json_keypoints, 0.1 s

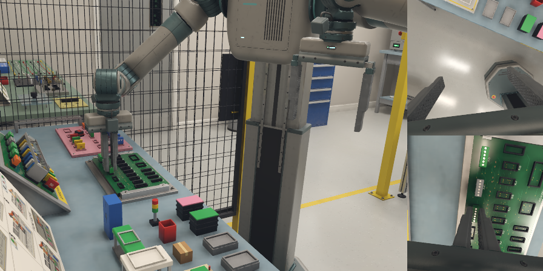R 559 -274 47, 0 0 -100, -86 51 0, 11. L 542 335 299, 0 0 -100, 0 -100 0, 128. Base. Camera 1381 531 514, -82 -48 -30, -52 86 4
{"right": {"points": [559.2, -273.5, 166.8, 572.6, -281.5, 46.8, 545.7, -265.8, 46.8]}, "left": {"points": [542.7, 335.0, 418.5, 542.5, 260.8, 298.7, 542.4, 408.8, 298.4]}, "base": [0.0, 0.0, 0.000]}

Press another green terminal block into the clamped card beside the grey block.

{"right": {"points": [558.9, -273.6, 166.9, 567.6, -278.7, 46.9, 550.2, -268.5, 46.9]}, "left": {"points": [542.8, 334.8, 418.2, 542.5, 260.6, 298.3, 542.4, 408.6, 298.1]}, "base": [0.0, -0.2, 0.000]}
